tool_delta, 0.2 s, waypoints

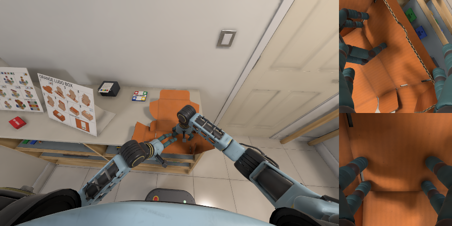R 78 631 320, 0 100 0, -100 0 6, 71, tips 19 -42 131, 19 45 131, -19 44 131, -19 -43 131. L -23 556 218, 45 80 40, -56 60 -57, 112, tips 19 66 131, 19 -66 131, -19 -66 131, -19 62 133. Base. Head 4 52. Camera 1448, 0 78 62, 100 0 0

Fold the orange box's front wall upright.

R502499510500500500503t500499501i500503500m500501500r500500500 L481500514478485478500m500500500r500499500 B500500500
